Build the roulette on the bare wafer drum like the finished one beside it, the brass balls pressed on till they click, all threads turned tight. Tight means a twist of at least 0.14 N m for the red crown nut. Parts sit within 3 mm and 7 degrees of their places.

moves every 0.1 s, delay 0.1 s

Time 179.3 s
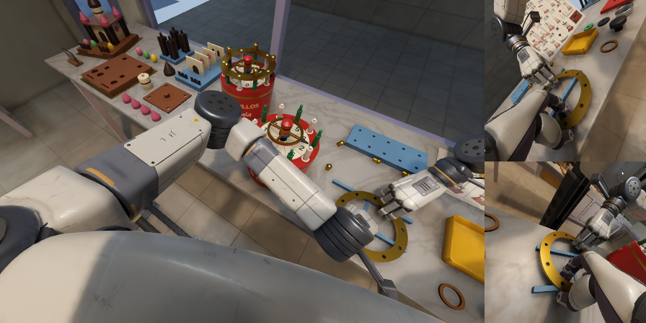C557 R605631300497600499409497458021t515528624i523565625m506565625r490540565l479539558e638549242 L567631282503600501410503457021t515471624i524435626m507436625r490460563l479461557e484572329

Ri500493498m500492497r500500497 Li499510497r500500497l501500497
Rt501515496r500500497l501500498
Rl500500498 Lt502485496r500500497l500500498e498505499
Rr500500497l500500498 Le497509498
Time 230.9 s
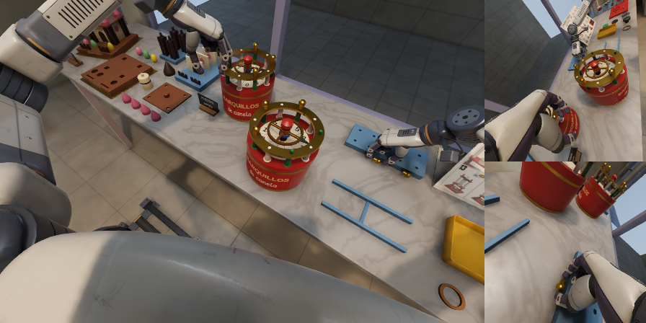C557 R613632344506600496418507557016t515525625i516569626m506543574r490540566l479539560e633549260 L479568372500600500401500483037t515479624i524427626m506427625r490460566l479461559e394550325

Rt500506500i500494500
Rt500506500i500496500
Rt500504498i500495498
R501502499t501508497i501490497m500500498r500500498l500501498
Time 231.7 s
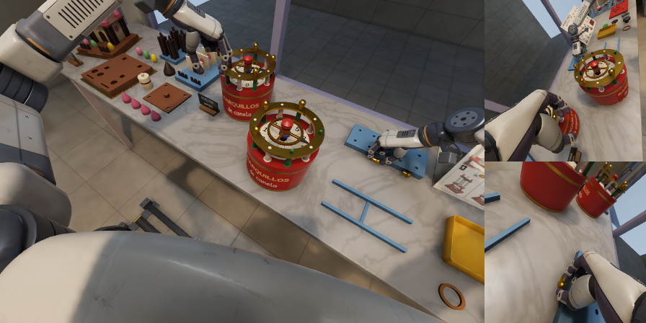C557 R613632344506600496418507557008t515531624i515564625m507544571r490540563l479539556e633550260 L479568372500600500401500483037t515479624i524427626m506427625r490460566l479461559e394550325

R500491499500497500500t500509498i501491498m500500497l500500498
R499483499500491500500m500500497r500500497l500500498
R497485497500478500500t500508498i501492498m500500497l500500498e496496509
R496493495500466500500t501506498i501494498m500500497r500501497l500501498e491500520
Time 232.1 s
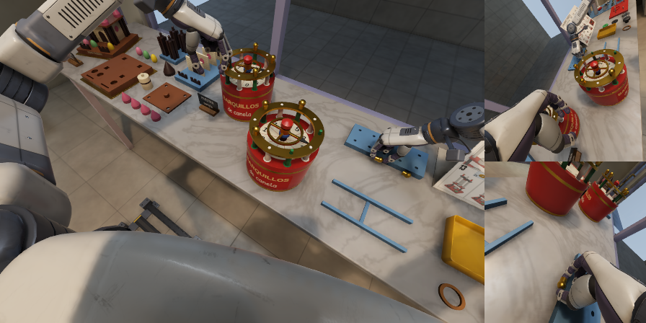C557 R613627343506600497411507545008t515530624i515564625m507544567r490540559l479540554e632548261 L479568372500600500401500483037t515479624i524427626m506427625r490460566l479461559e394550325

R496499493500459500500t501507498m500500497
R496500493500457500500m500501498l500501499
R496500493499457500500t501509498i501492498m500501498r499501499l500501499
R496500493499457500500t501510498i501491498e484503526
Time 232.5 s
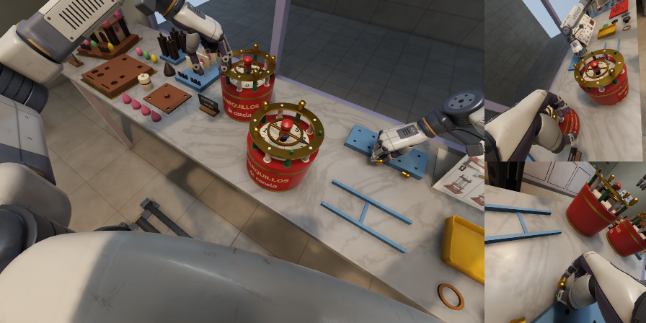C557 R611627340507600501401507487009t515530624i515564625m507545564r490541557l479541552e627551271 L479569372500600500401500483037t515479624i524427626m506427625r490460566l479461559e394550325

R496500493500457500500t501511497i501490497r500501499l500501499e484498525
R496500493500457500500m500500499r500501499
R497501493500460500500i502489497
R497506493500464499500t501511497r500501499
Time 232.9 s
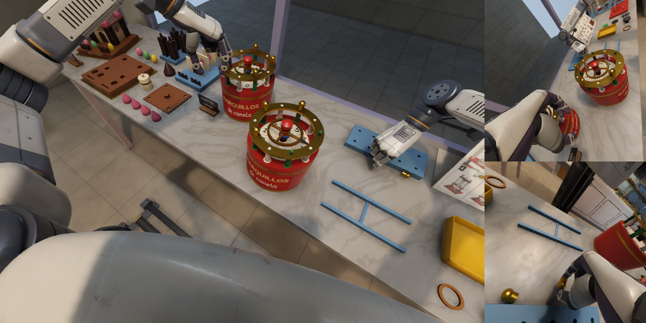C557 R610628337505600505425507434008t515531624i515564625m507545563r490542556l478542551e622551279 L479569372500600500401500483037t515479624i524427626m506427625r490460566l479461559e394550325

R498511496500476499500
R499515498499488500500
R500511499e496504505
R500504500e498498502
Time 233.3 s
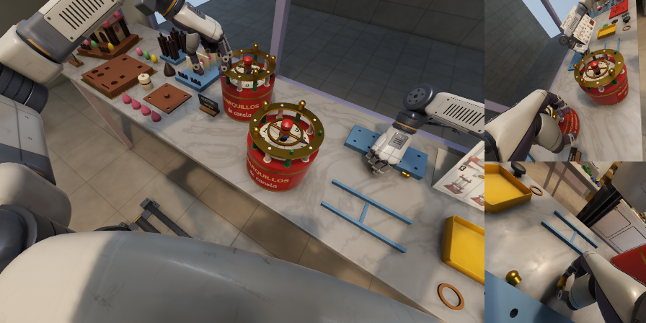C557 R609632336504600505443506418008t515531624i516564625m507545563r490543556l478542551e620553282 L479569372500600500401500483037t515479624i524427626m506427625r490460566l479461559e394550325

hold
hold
R500500501t501508498i501492498
R500498501t500503499i500497499
Rt500499500i500501500
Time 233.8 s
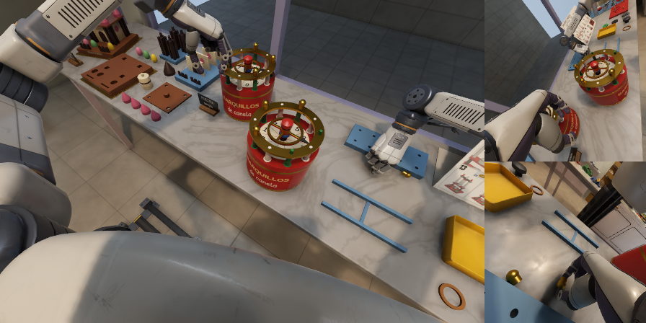C557 R609632336504600505442506418009t515531624i516564625m507545563r490543556l478542551e619552283 L479568372500600500401500483037t515479624i524427626m506427625r490460566l479461559e394550325

R500495500t500497500i500503500
R500487500500501500500t500495500i500505500
R501479501499505499500t500492500i500508500m500499505r500500503l501498502
R503481503497518498500i500505500m500498507r500499504l500499503
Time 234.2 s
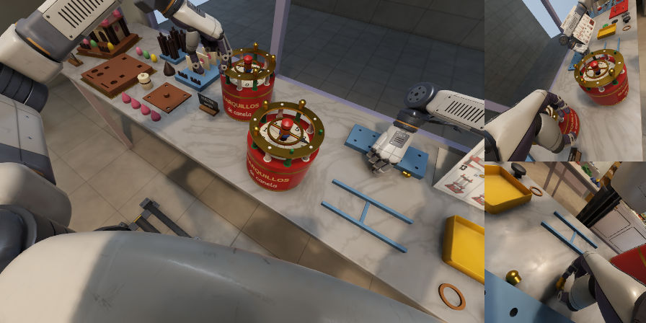C557 R609628336504600505442506419015t515526624i515568625m507545563r490543556l478542551e620550282 L479568372500600500401500483037t515479624i524427626m506427625r490460566l479461559e394550325

R505488506494532497500t500501500i500498500m500498508r500498507l501498506
R506494507492540497500m499500506r500499504l500499505e500500501
R506495508491541497500m499501504r500500504l500499502
R507495508492541498500m500500502r500500502l500500502
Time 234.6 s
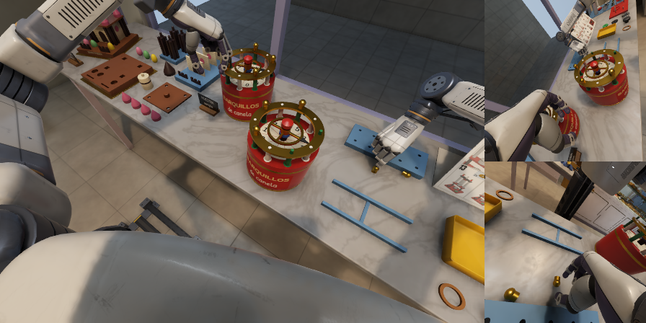C557 R611624338508600495416504446016t515524624i515569625m507543571r490541562l479540556e620550281 L479568372500600500401500483037t515479624i524427626m506427625r490460566l479461559e394550325

R507496507492541499500m500501502r500500502
R508495508491542501500r500500502
R508495508491542502500l500500501
R509496507492541503500r500499501l500500501
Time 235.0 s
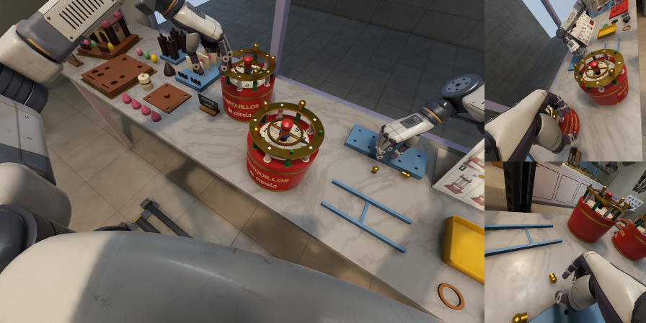C557 R613622341502598480400502501015t515526624i515568625m506544574r490541565l478539558e622552279 L479568372500600500401500483037t515479624i524427626m506427625r490460566l479461559e394550325

R508496506493541504500r500499501
R507498504493540505500
R506500503494537505500
R500508498496526504500
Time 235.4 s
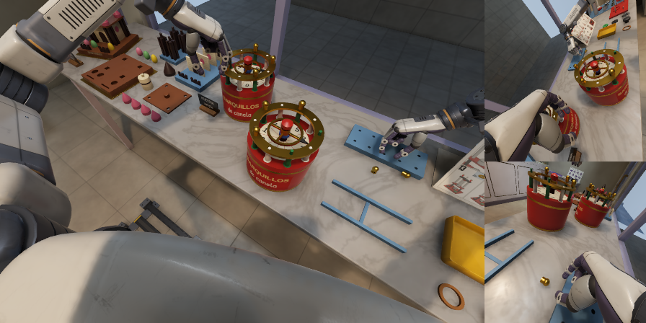C557 R616620343479594473421500562015t515526624i515568625m506544574r490540566l478539559e629553267 L479568372500600500401500483037t515479624i524427626m506427625r490460566l479461559e394550325

R494513494498513502500
R494511495
R497505498
hold
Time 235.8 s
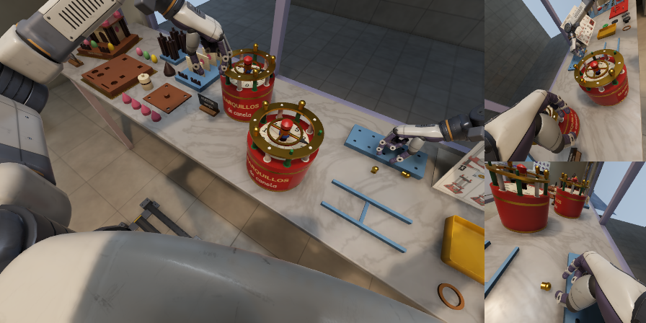C557 R614624342472593475434500575015t515526624i515568625m506544574r490540566l478539559e631554263 L479568372500600500401500483037t515479624i524427626m506427625r490460566l479461559e394550325

R500500500
R500501500
R496504497500496500500
R492509493500492500500
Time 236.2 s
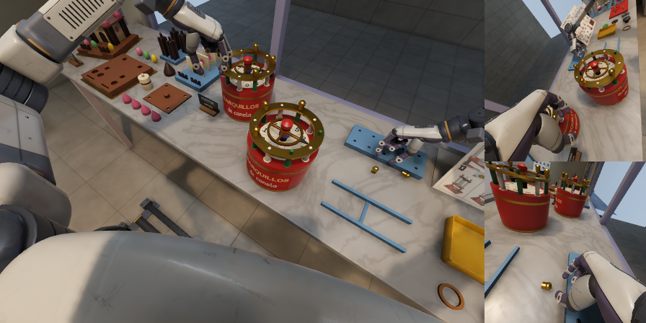C557 R614625341473593475432500573015t515526624i515568625m506544574r490540566l478539559e631555263 L479568372500600500401500483037t515479624i524427626m506427625r490460566l479461559e394550325

R489513490500489500500
R489515489500489500500
R492515491500492500500
R495513494500496500500t500505500i500496500
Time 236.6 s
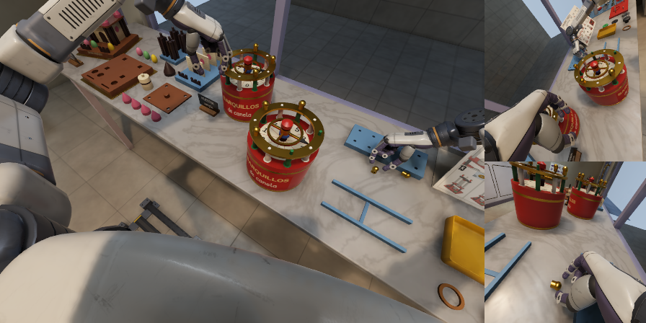C557 R610630337477593471423500563015t515526624i515568625m506544574r490540566l478539559e631557264 L479568372500600500401500483037t515479624i524427626m506427625r490460566l479461559e394550325

R497508497
Rt500505500i500496500
Rt500504500i500496500
Rt500504500i500496500
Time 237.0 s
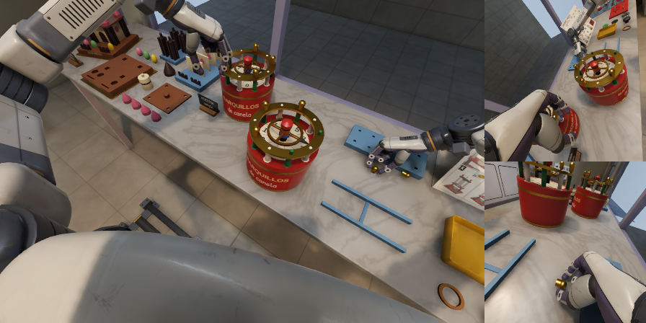C557 R609632336477593471422500562008t515531624i516564625m506544574r490540566l478539559e631558264 L479568372500600500401500483037t515479624i524427626m506427625r490460566l479461559e394550325

Rt500499500i500497500
Rt500504499i500496499
Rt501509497i501492497m500500497r500500498l501500498
Rt501513496i501490496r500500497
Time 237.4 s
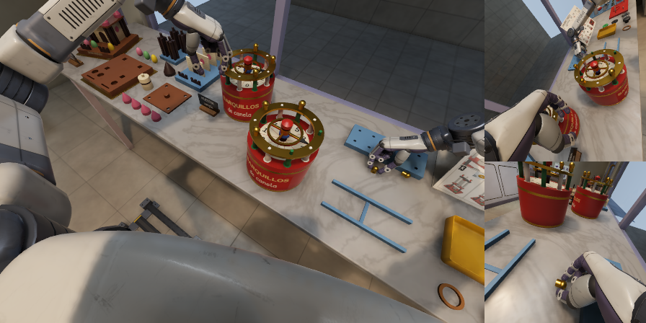C557 R609632336477593471422500562007t515531624i515562625m506544574r490540566l478539559e631558264 L479568372500600500401500483037t515479624i524427626m506427625r490460566l479461559e394550325

Rm500500497l501501497
R500498500i502490497m500500497r500500497
R499487500501499500500m500500497r500500497l500500498
R497473500502498499500m500500497l500500498
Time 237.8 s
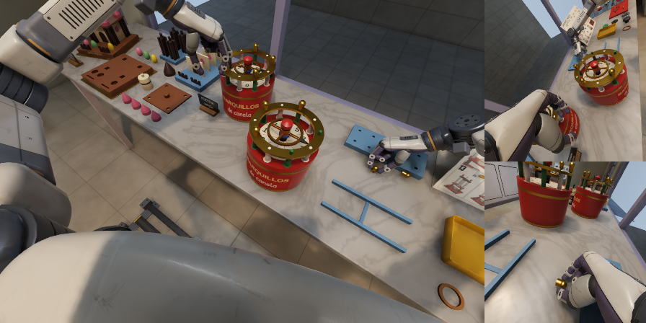C557 R609631336477593471422500562005t515533624i516562625m506544570r491540562l479540556e631558263 L479568372500600500401500483037t515479624i524427626m506427625r490460566l479461559e394550325

R489456499507495496500i501489497m500500497r500500497l500500498
R481445498511491494500
R476437497514489493500m500500497r500500497l500501498e509471478 Le499500500
R475434497515488492500e507472479
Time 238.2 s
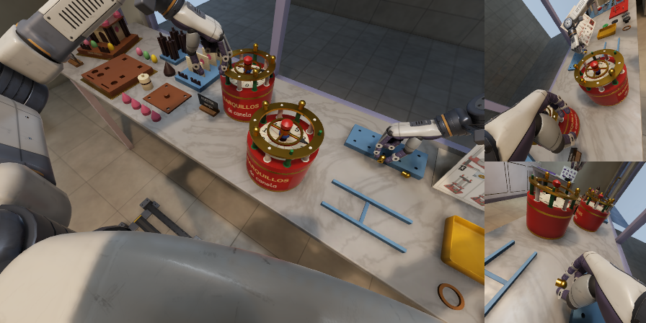C557 R603610336487598483415498553005t515533624i515562625m506544566r491540559l479540553e634548256 L479568372500600500401500483037t515479624i524427626m506427625r490460566l479461559e394550325

R475435496515488492500m500500497r499501498l500501498e504475483 Le500501499
R473435497516487492500e502476487
R465444495520485492500
R456452494526481491500m500501499r500501499
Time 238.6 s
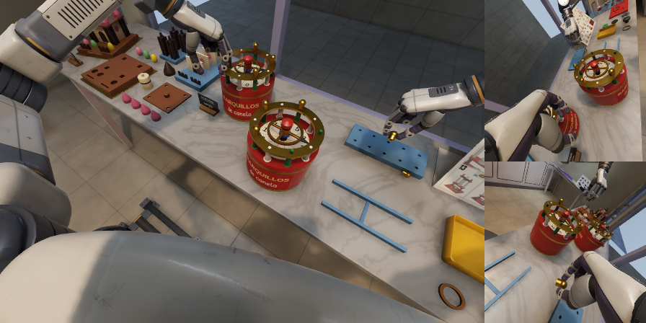C557 R594586336499600501408498539005t515533624i515562625m507544564r490541557l478541552e636540250 L479568372500600500401500483037t515479624i524427626m506427625r490460566l479461559e394550325

R446472493531478492500
R441488493535476494500
R441500492536475498500r500502499l500500499e504511488
R445503493537475501500e503513490
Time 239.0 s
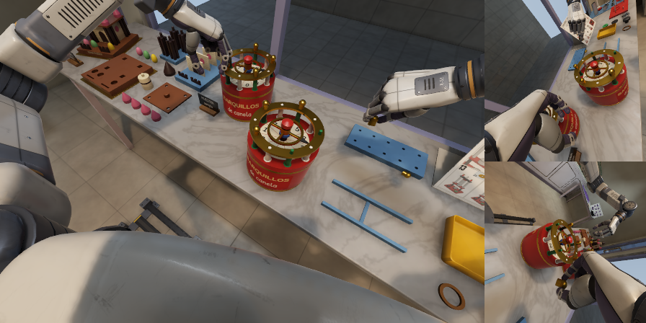C557 R569576334500586551400498502006t515533624i515562625m507545563r490542556l478542551e637539244 L479568372500600500401500483037t515479624i524427626m506427625r490460566l479461559e394550325

R449505494537474504500
R456507495534476506500
R469513498525483505500
R483517500515490503500
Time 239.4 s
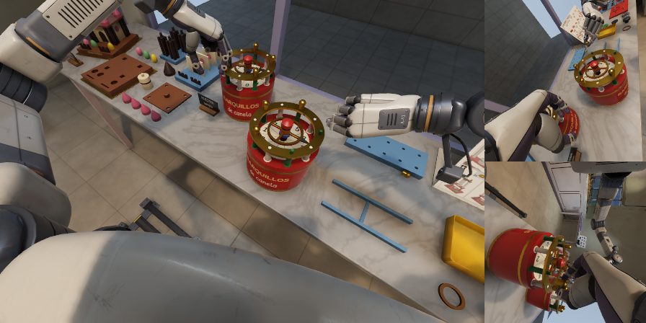C557 R550577333475554580405500470006t515533624i515562625m507545563r490543556l478542551e638548243 L479568372500600500401500483037t515479624i524427626m506427625r490460566l479461559e394550325

R493513500506495502500
hold
hold
R500500500500500500500
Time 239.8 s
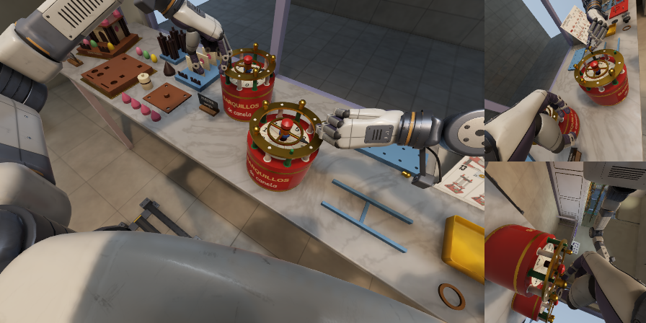C557 R548580334470549582406500466006t515533624i515562625m507545563r490543556l478542551e638551243 L479568372500600500401500483037t515479624i524427626m506427625r490460566l479461559e394550325

hold
R499502501
R499503501
R499505500
R500505499
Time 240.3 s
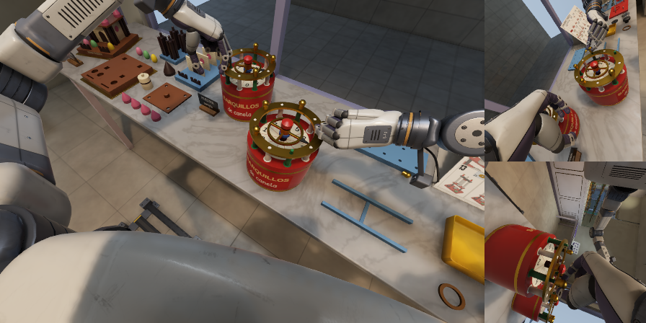C557 R547581334470549582406500466006t515533624i515562625m507545563r490543556l478542551e638551243 L479568372500600500401500483037t515479624i524427626m506427625r490460566l479461559e394550325

R500506499
R500506500
R500507500
R500499500t503509498
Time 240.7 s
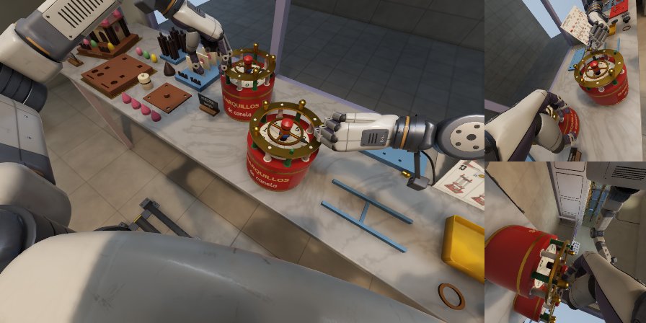C557 R547584334470549582406500466005t514533624i515561625m507545563r490543556l478542551e638552243 L479568372500600500401500483037t515479624i524427626m506427625r490460566l479461559e394550325

R500495500t502508498i502491497
hold
hold
Ri501492498
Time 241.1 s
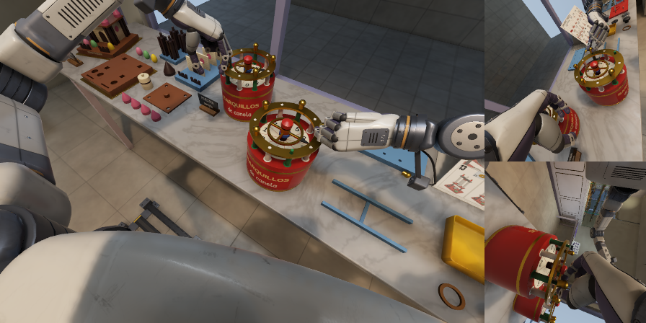C557 R547582334470549582406500466005t515533624i516561625m507545563r490543556l478542551e638552243 L479568372500600500401500483037t515479624i524427626m506427625r490460566l479461559e394550325

hold
R500499501t501504499i500496499
R501495500m500499502r500499502l501500502
R501492500l501499502
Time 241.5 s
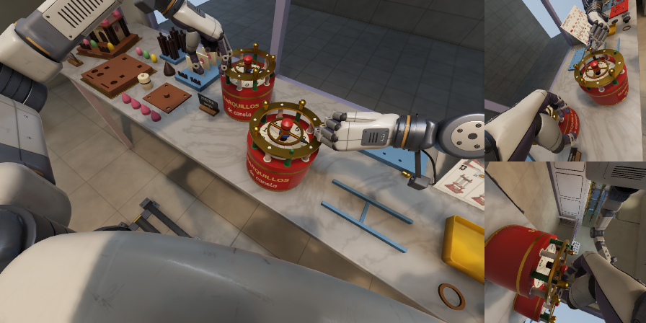C557 R547582334470549582406500466006t515533624i516561625m507545563r490543556l478541551e638552243 L479568372500600500401500483037t515479624i524427626m506427625r490460566l479461559e394550325

R501494500t500504499m500499503r500499503l501499502
Rl500499502
hold
hold
hold
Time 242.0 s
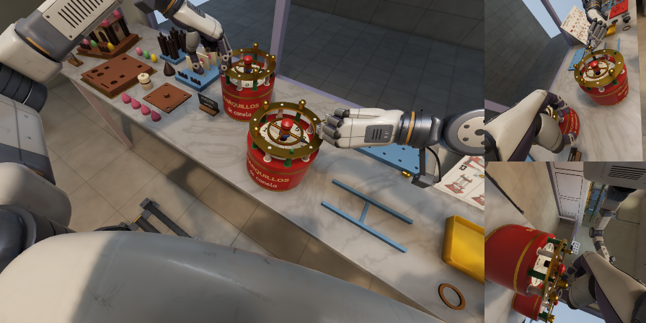C557 R548580334470549582406500466005t515532624i516561625m507544566r490542559l478540554e638551243 L479568372500600500401500483037t515479624i524427626m506427625r490460566l479461559e394550325

R500502500
R500503500
R500505500
R500505500
R500505500
